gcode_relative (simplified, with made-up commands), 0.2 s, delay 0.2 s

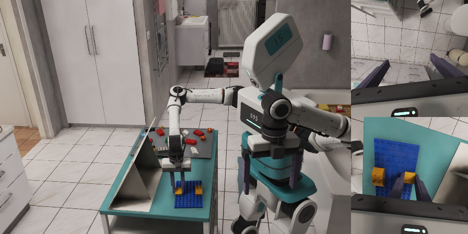R 468 -127 28, 0 0 -100, 88 -48 0, 30. L 420 421 400, 0 0 -100, -94 34 0, 128. Base. Camera 971 1015 1016, -37 -82 -44, -90 43 -6

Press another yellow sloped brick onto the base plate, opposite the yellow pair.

T1 G91 G1 X0.0 Y0.1 Z-4.6 A0.0 B0.0 C0.0 S0.5
